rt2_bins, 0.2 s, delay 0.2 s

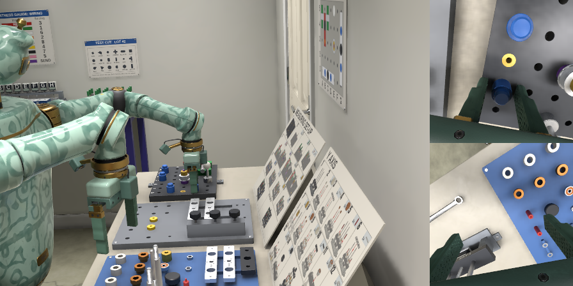R 447 -238 167, -1 0 -100, 17 99 0, 110. L 473 411 19, 0 0 -100, -12 99 0, 37. Base. Camera 785 -1147 599, -15 95 -27, 99 14 -6

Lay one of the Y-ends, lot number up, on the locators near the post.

0 128 128 128 128 128 128 0 128 128 141 128 128 128 170 128 128 128
